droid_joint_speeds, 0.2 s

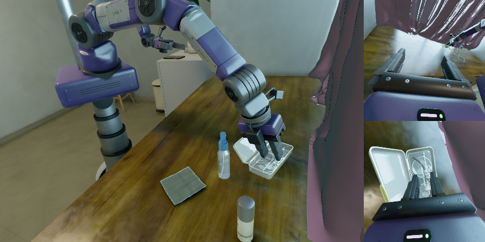R joints 58 60 -20 57 43 38 65, 342 -706 800, 36 -10 -93, 30 -93 22, 30. L joints 20 45 3 125 91 59 14, 437 32 1004, 36 -92 -16, -90 -39 18, 94. Torso joints 273. Camera -50 -1037 1164, 35 82 -45, 89 -45 -11

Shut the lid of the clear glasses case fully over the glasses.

[-0.01, -0.09, 0.00, 0.10, -0.01, 0.00, -0.02, 0.59, 0.00, 0.00, 0.00, 0.00, 0.00, 0.00, 0.00, 0.00, 0.000]
